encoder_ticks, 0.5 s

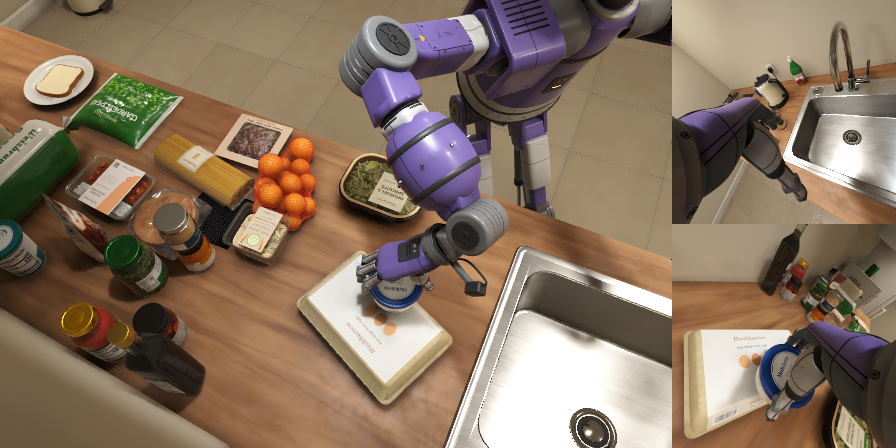R joints 0 117 8 103 -97 92 -47, 388 -520 126, -1 0 -100, -36 -93 0, 95, tips 10 -7 124, 23 103 122, 3 104 123, -16 101 120. L joints 142 13 -79 81 79 -98 67, 529 -32 363, 0 0 -100, -100 0 0, 96, tips 15 12 123, 21 -106 124, 4 -106 125, -13 -107 122. Torso joints 446. Camera 691 -668 918, -51 9 -86, 30 95 -8
2053,3380,2134,3223,947,3097,1510,95,10,-7,124,23,103,122,3,104,123,-16,101,120,3660,2196,1155,2975,2949,937,2808,96,15,12,123,21,-106,124,4,-106,125,-13,-107,122,446

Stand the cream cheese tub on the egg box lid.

1978,3374,2142,3107,904,3000,1402,80,9,16,127,22,94,124,3,97,124,-15,92,121,3660,2197,1155,2975,2949,936,2808,96,15,12,123,21,-106,124,4,-106,125,-13,-107,122,446
